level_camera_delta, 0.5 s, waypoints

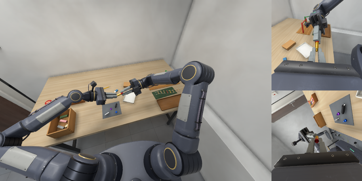R -89 486 399, -91 21 -37, 34 89 -32, 15. L -141 488 376, 83 44 35, 39 0 -92, 9. Camera 675, 0 76 65, 100 0 0

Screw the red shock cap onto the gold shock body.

R500499500493502498485 L500500500500500500491
